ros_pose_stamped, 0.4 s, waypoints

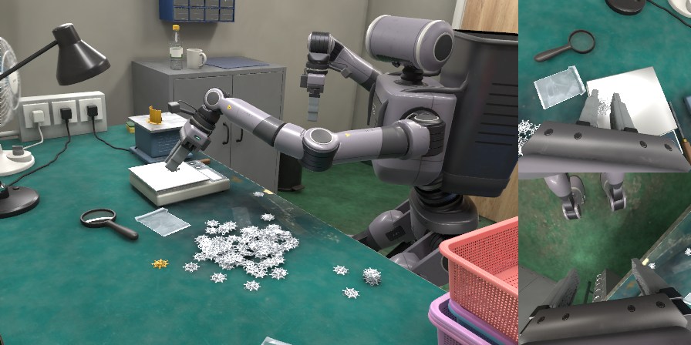R 339 37 960, 0 0 -100, 0 100 0, 94. L 696 322 862, 55 19 -81, 35 -94 1, 24. Camera 341 1413 1300, 10 -92 -37, -99 -13 5
right_pose: {position: {x: 0.3392, y: 0.0369, z: 0.9604}, orientation: {x: 0.000, y: 1.000, z: 0.000, w: 0.001}}
right_gripper: {position: 0.0940}
left_pose: {position: {x: 0.6963, y: 0.3218, z: 0.8621}, orientation: {x: -0.936, y: -0.171, z: -0.303, w: 0.048}}
left_gripper: {position: 0.0239}

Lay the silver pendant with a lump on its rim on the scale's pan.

right_pose: {position: {x: 0.3393, y: 0.0369, z: 0.9603}, orientation: {x: 0.000, y: 1.000, z: 0.000, w: 0.001}}
left_pose: {position: {x: 0.7314, y: 0.2649, z: 0.8332}, orientation: {x: -0.942, y: -0.134, z: -0.306, w: 0.036}}
left_gripper: {position: 0.0000}
